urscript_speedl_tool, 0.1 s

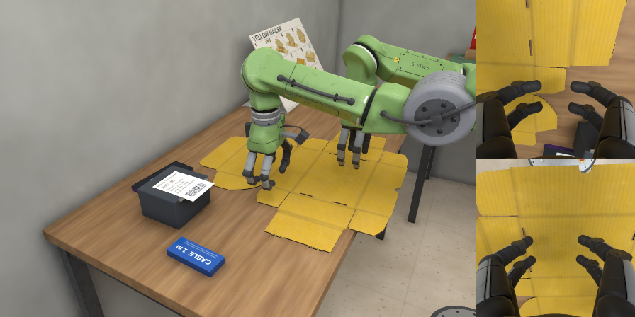R 274 465 830, 1 100 0, -50 0 -87, 69, tips 18 -43 146, 18 43 145, -18 43 145, -18 -43 145. L 49 446 707, 5 100 7, -50 9 -86, 39, tips 18 28 131, 18 -27 130, -18 -27 130, -18 27 130. Base. Camera 512, -2 48 87, 100 5 0

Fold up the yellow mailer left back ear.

speedl(in_tool([-0.001, -0.001, 0.096, 0.00, -0.01, 0.04]), a=5) # right
rq_move(115) # right
set_thumb([0.000, 0.000, 0.000]) # right
set_index([0.000, 0.000, 0.000]) # right
set_middle([0.000, 0.000, 0.000]) # right
set_ring([0.000, 0.000, 0.000]) # right
speedl(in_tool([-0.005, 0.001, 0.056, 0.03, -0.04, 0.00]), a=5) # left
rq_move(175) # left
set_thumb([0.000, 0.000, 0.000]) # left
set_index([0.000, 0.000, 0.000]) # left
set_middle([0.000, 0.000, 0.000]) # left
set_ring([0.000, 0.000, 0.000]) # left
set_base([0.000, 0.000, 0.00])
